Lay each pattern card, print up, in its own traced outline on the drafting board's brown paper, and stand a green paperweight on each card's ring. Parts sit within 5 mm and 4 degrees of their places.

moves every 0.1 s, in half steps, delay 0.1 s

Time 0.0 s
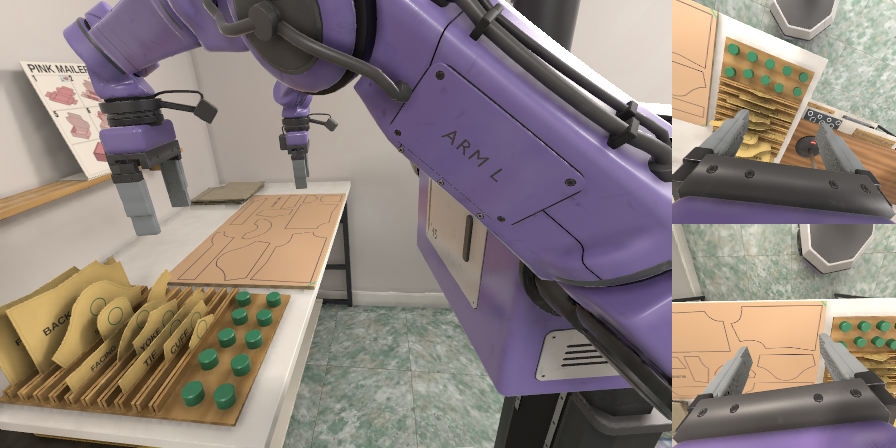C524 R473560452500600500501500400094e518470390 L432542356500600500501500400094e496488301

hold
R500494500 L500494500
R500482500e500482500 L500482500e500482500
R500464500e500464500 L500464500e500464500
R500444500e502448499 L500444500e500448500
R502432499e504440498 L502432499e501442502
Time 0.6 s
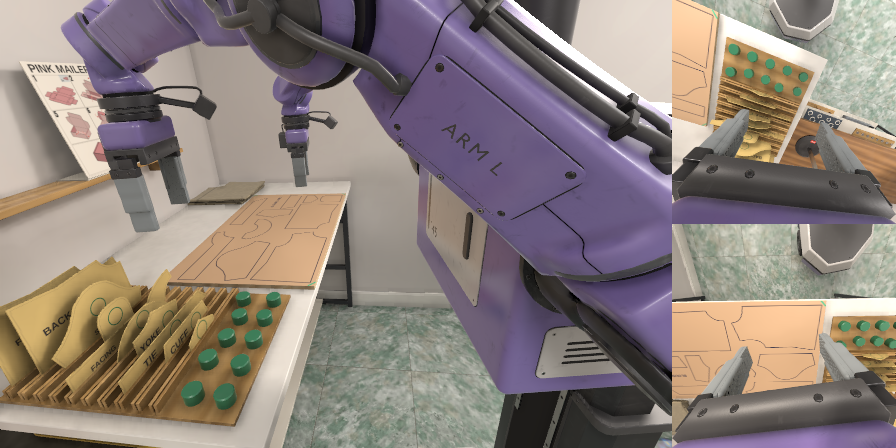C524 R473558452500600500501500400094e518468390 L432540356500600500501500400094e496486302

R502430499e504440498 L502430499e501440502
R500434500e504440498 L502434499e501440502
R500440500e500442500 L500440500e500442500
R500442500e500442500 L500442500e500442500
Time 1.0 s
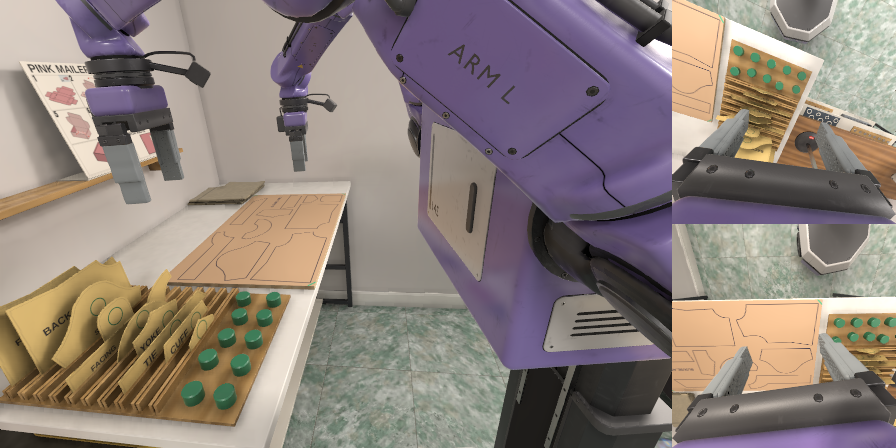C524 R473548452500600500501500400094e519459390 L433529356500600500501500400094e496477302

R500446500e498442501 L500446500e499442498
R500458500e494444502 L500458500e499444498
hold
hold
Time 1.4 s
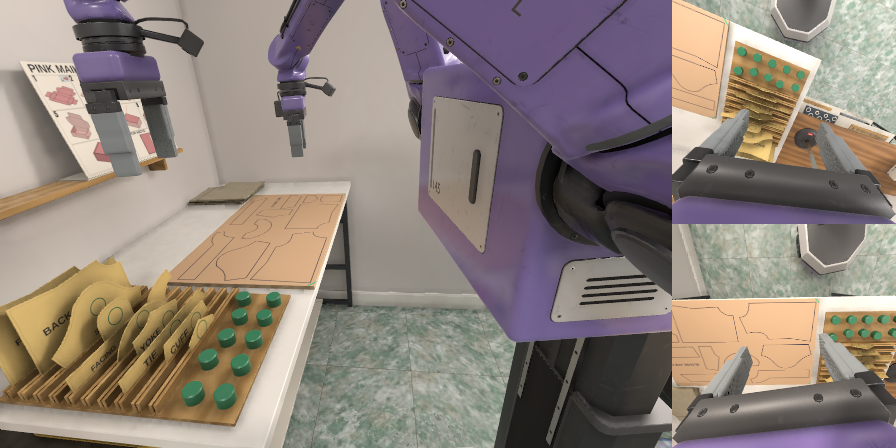C524 R473539452500600500501500400094e519450390 L433521356500600500501500400094e496468302

R500496500
hold
hold
hold
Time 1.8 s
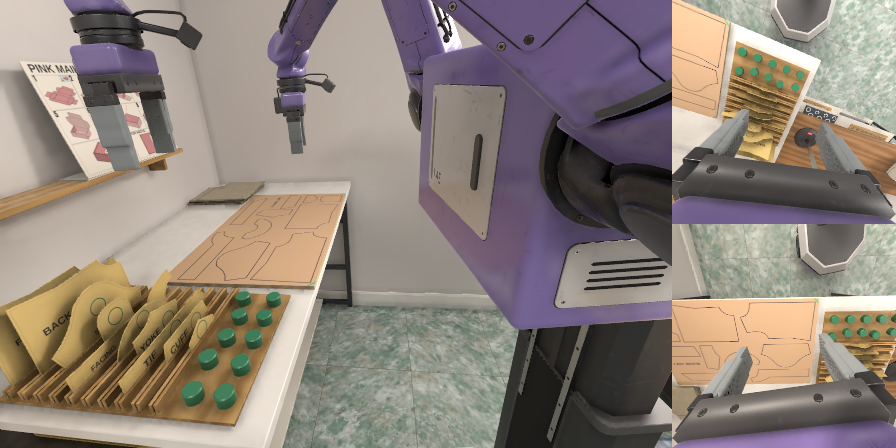C524 R473538452500600500501500400094e518448390 L432520356500600500501500400094e496466302

hold
B500500499
B499500493
B497500482
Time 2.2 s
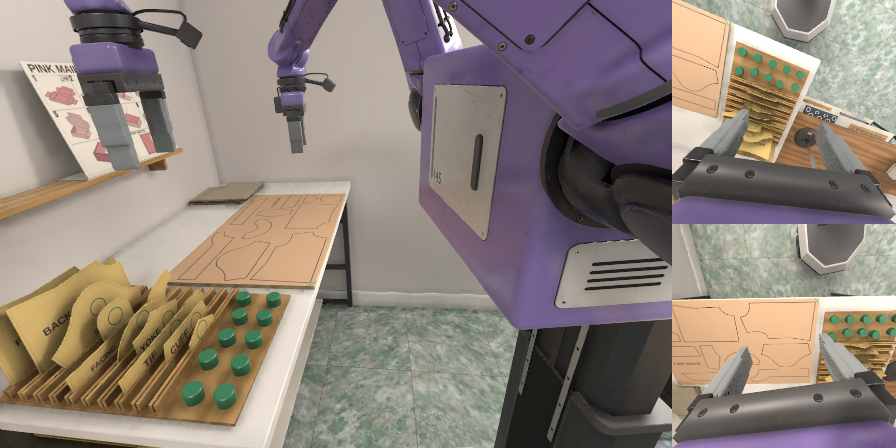C524 R473538452500600500501500400094e518448390 L433520356500600500501500400094e496466302

B496500469
R505500502 L503498503 B494500458
L504498505 B493500448
R503500503 B491500438
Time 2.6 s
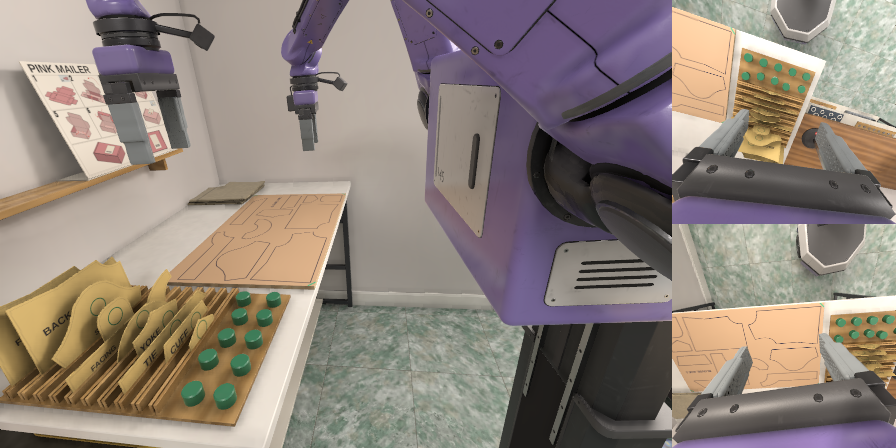C524 R483538458500600500494500400094e523448394 L435520366500600500494500400094e495466307

B490501430
R503498501 L501498502 B489501424
B488501420
L503498501 B488501416
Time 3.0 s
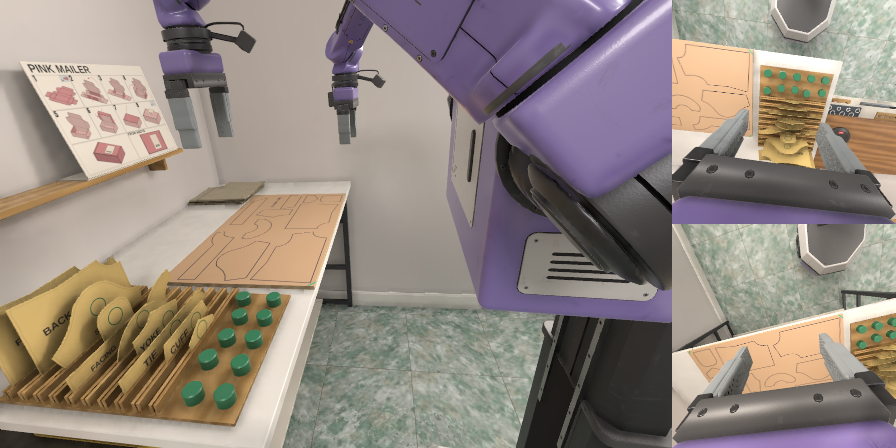C524 R510538472500600500475500403094e537448400 L445520390500600500475500403094e493466320

R502500499 B487501414
B488501415
B488501417
B489501421
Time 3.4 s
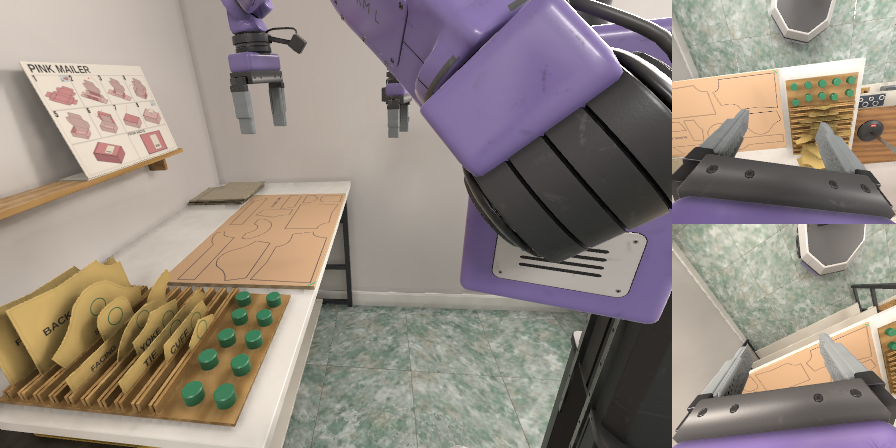C524 R546538481500600500453500412094e556448405 L465520416500600500453500412094e494466337

B489501426
B490501434
B491501442
B493500451
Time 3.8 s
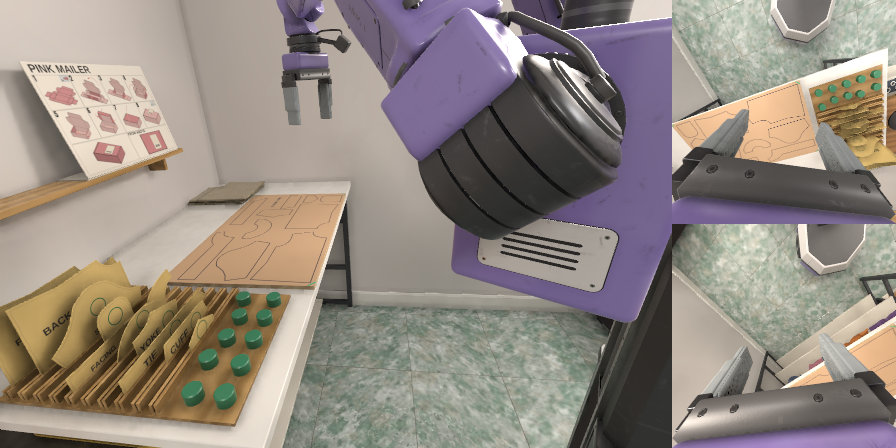C524 R580538481500600500436500423094e573448405 L486520435500600500436500423094e499466352

B495500462
R496500500 L495500498 B496500473
R494500500 B498500485
B502500492
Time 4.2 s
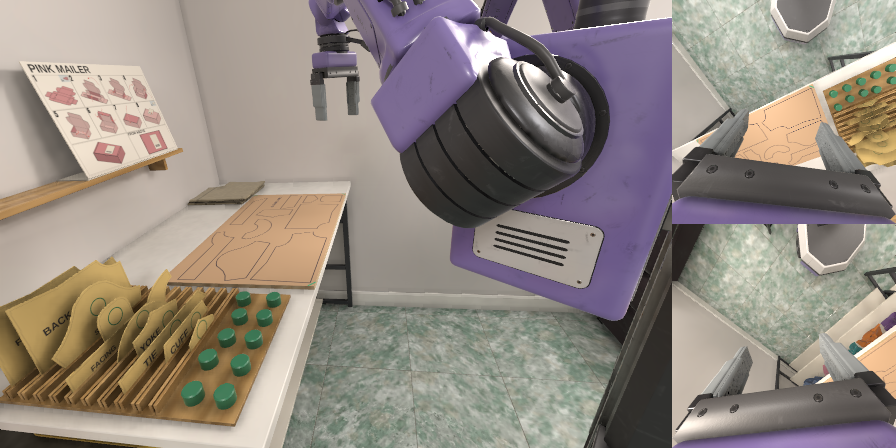C524 R598538478500600500427500431094e583448403 L500520443500600500427500431094e503466359

R496498500 L497500497 B511500489
B522500477
L496504506 B534499463
R497504510 B545498451
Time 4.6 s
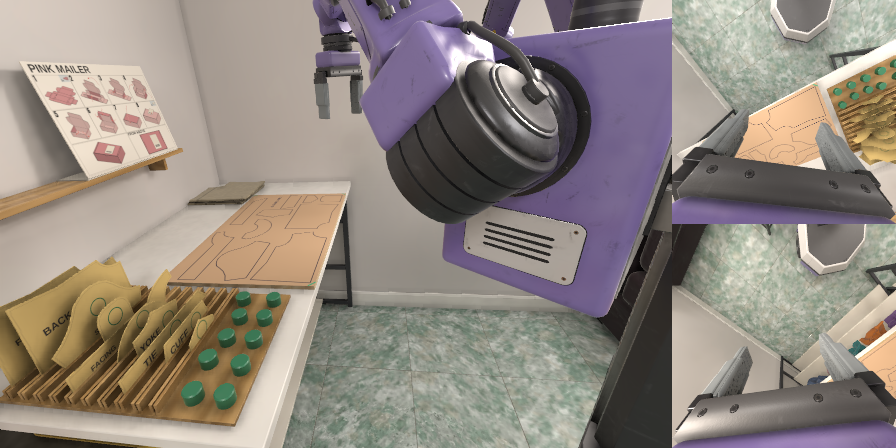C524 R600537479500600501425500434094e582448406 L501519447500600501425500434094e501466364

R501504508 L500504511 B555497442
B562497435
R503502501 L502500504 B567496429
B570495425
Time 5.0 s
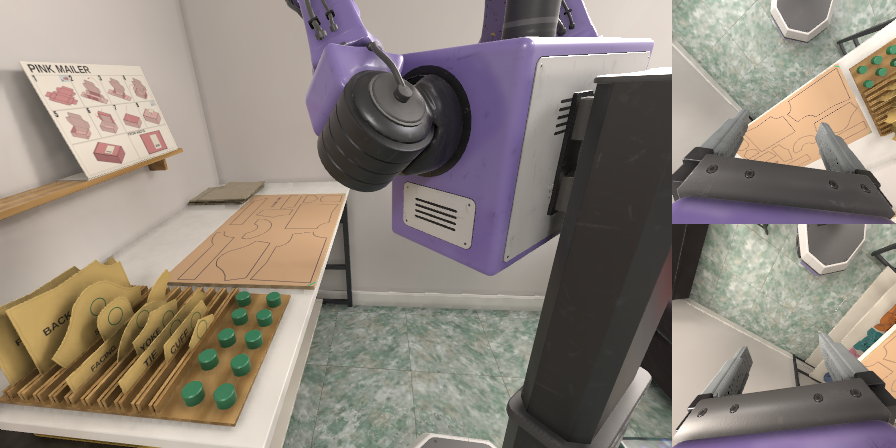C524 R609538491500600500416500446094e580448421 L506520475500600500416500446094e493466392

B571495424
B570495427
B567496431
B561496437
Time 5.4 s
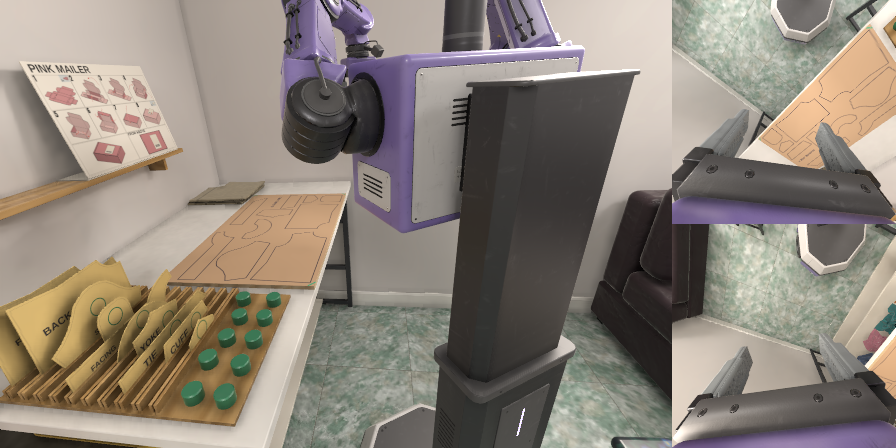C524 R623538504500600500406500465094e580448441 L519520511500600500406500465094e489466432

B553497445
B543498454
B532499467
R498496494 B520499479
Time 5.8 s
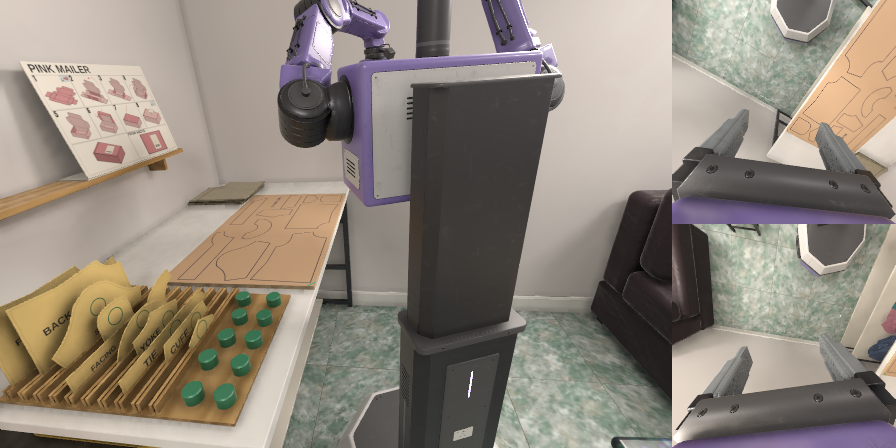C524 R636538513500600500402500481094e583448457 L534520536500600500402500480094e492466463

L497496493
R496496495
hold
hold
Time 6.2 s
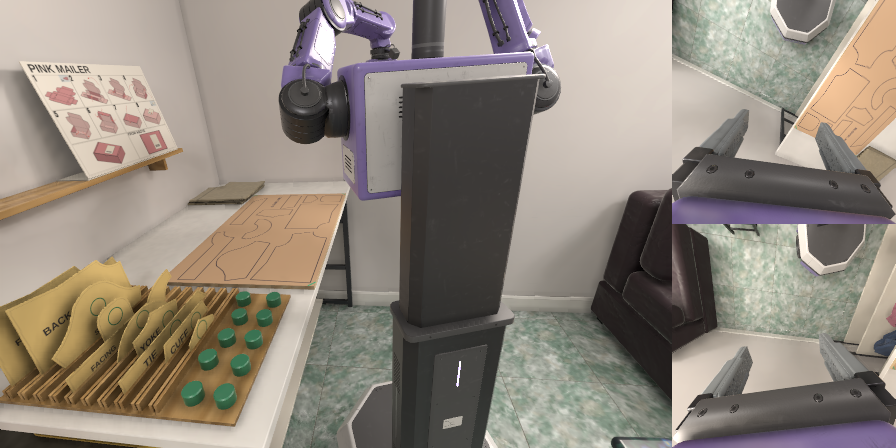C524 R639538515500600500401500484094e584448461 L538520541500600500401500484094e494466470

hold
L500504504
hold
hold
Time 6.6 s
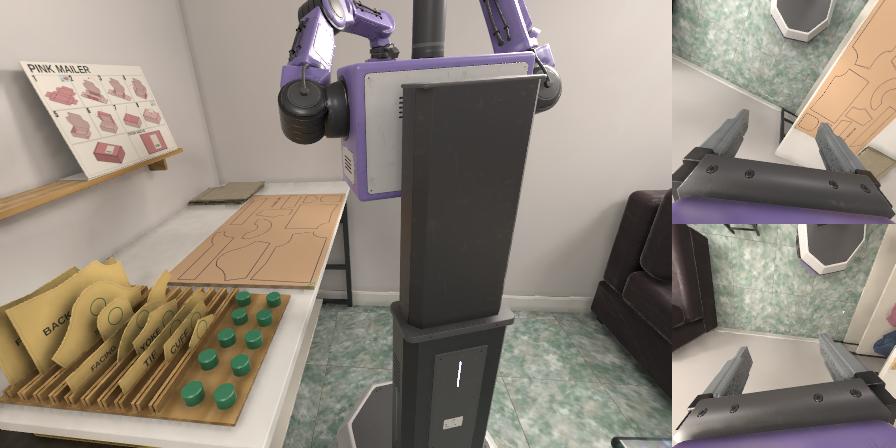C524 R639538515500600500401500484094e584448461 L538520541500600500401500484094e493466469

hold
L499498498
hold
hold
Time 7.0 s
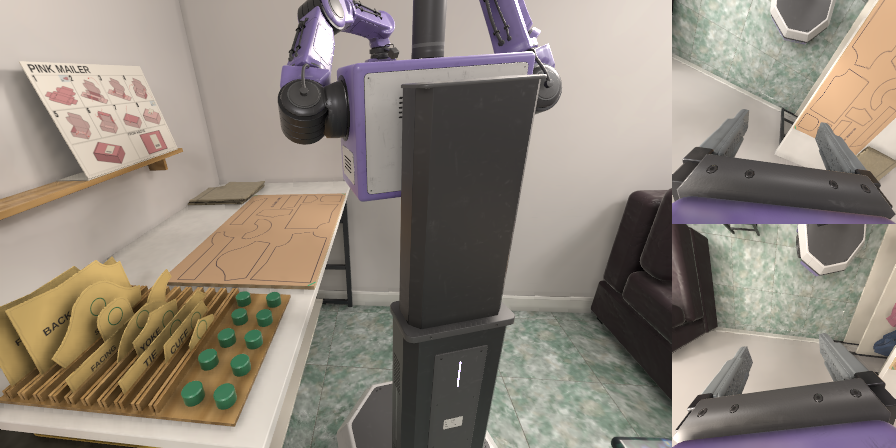C524 R639538514500600500401500484094e584448461 L538520540500600500401500484094e493466469

R498516496496500502500 L482506488500492500464
R498532490490502502500 L460510471497484499500
R495556478482502503500 L430516449497472499500
R494578470476502503500 L408522432495462498500
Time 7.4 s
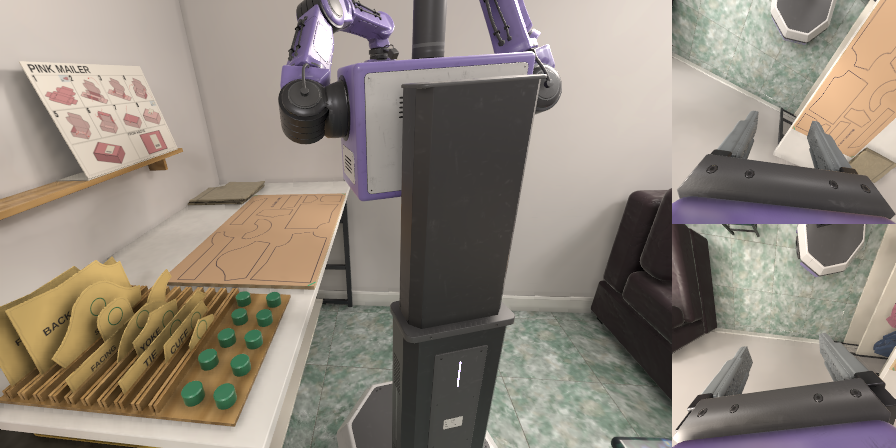C524 R639539514499600499401499484094e585448462 L536520539500600500402500481058e491464468

R493600455468504506500 L389528418495454498500
R492618443462504507500e521542584 L380530411493450499500e409442420
R493628429457506507500e522554592 L375532406493448499500
R493630419457506507500e523564594 L375532404492448497500
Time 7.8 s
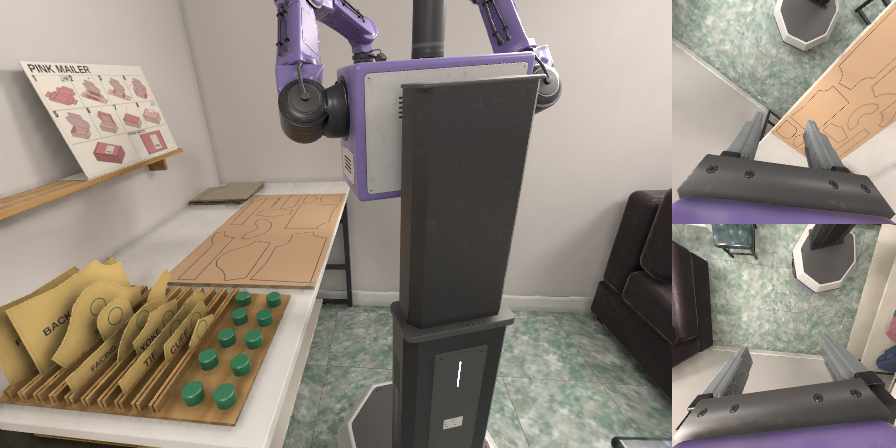C524 R638553508496599484401494486094e588452471 L521524529501600498408501461058e480454458

R494628410455506505500 L376532401492448497500
R494622401455506505500 L376532401492446497500
R495616392457508505500 L378532401492446497500
R497608387456508503500 L378532401494446496500e423490402
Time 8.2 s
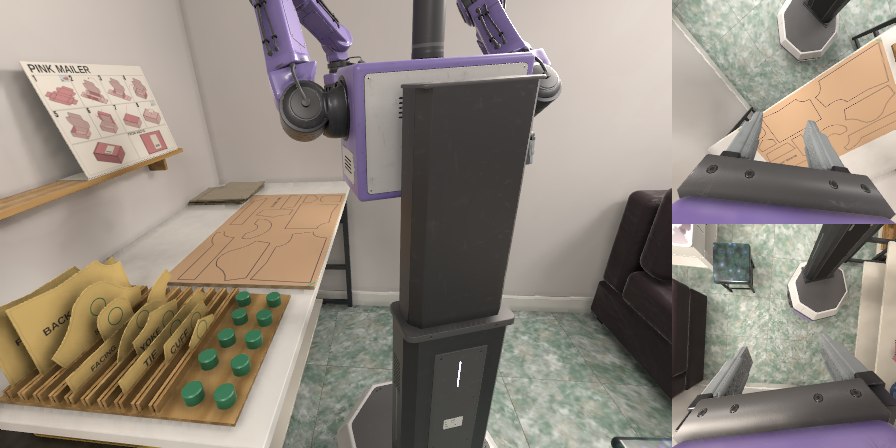C524 R637573496492592461401488492094e592462485 L502529515504600496422501438058e466448444

R498602382458508502500 L378532401494448496500e372524407
R497594380458506502500 L380532402494448496500e312576414
R497584380460506501500 L384532405493450494500e274636421
R497574380461506501500e524604553 L388532411496452495500e270694423
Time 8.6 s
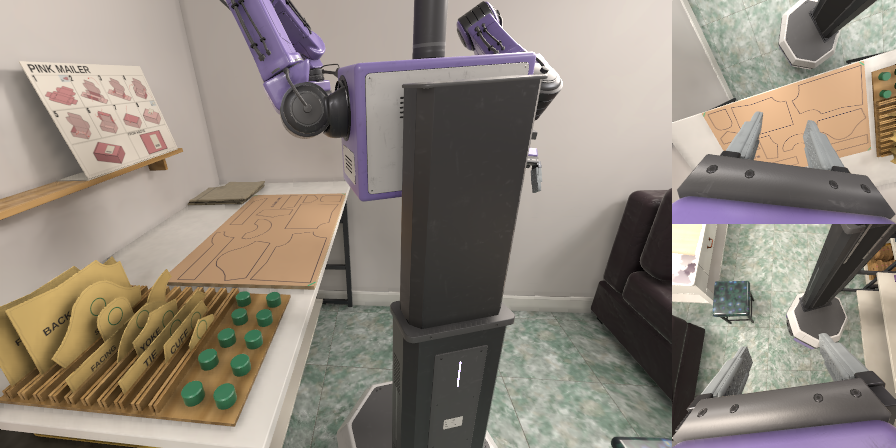C524 R637589479488580442401485499094e597475497 L484534500508600495442500418058e449450430

R499568382463506500500e523606545 L392532414496452495500e296744423
R503564380463506500500e524608538 L394530416497452497500e339782423
R506558383465506499500e525606529 L399528422497454499500e392788431
R505546394471504499500 L412526432498460501500e444760441
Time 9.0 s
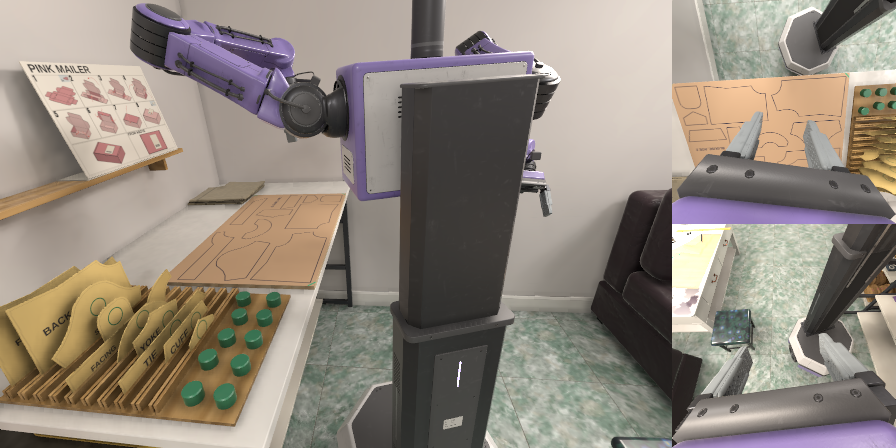C524 R636600461486567427401485505094e601491505 L468538486514599495464500407058e416482417

R506536409476504499500 L423524443498466501500e483708453
R505530422480502498500 L432522450498470501500e504642446
R505530422480502498500 L431520448497470499500e516588427
R506532413478502498500 L424520440497466499500e524556406
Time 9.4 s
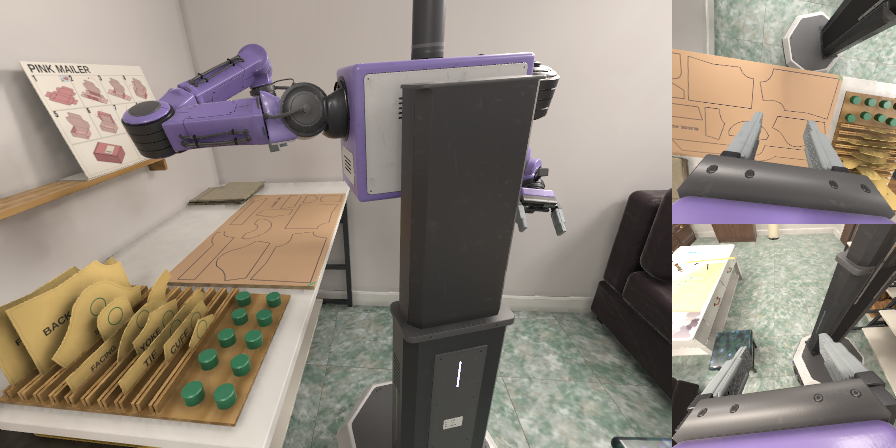C524 R637607445484555418401486510094e605505507 L456542476516599498482501402058e410518409

R508534402475502497500 L414522431497462499500e533544390
R511536388473502498500 L403526421497458499500e545536376
R513538374472502496500 L392528410497454497500e558528362
R518540363472502496500 L385530402498450496500e573514356
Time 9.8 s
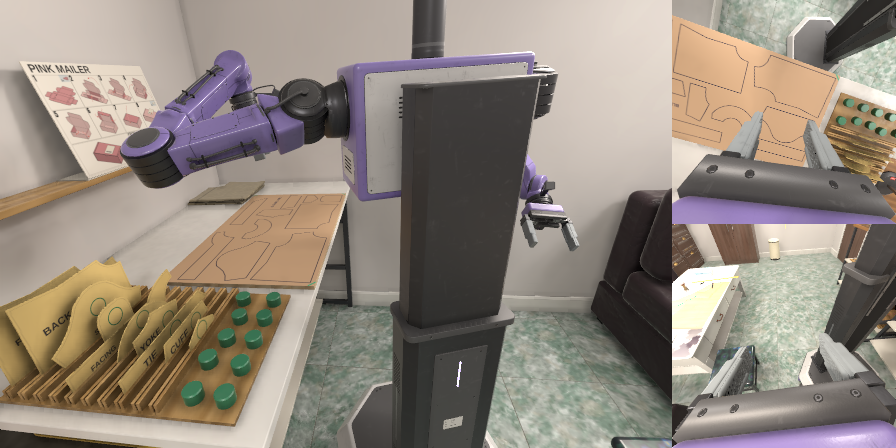C524 R638612432484545412401489512094e608518508 L444545467519598501500501400058e414528394

R521544355472500494500 L381532397498446496463e582502361
R525546354474498495500 L381532393498446496500e585488375
R527550355476496495500 L380532391498446496500e585480390
R530556361481494495500 L380532391498446496500e581472407
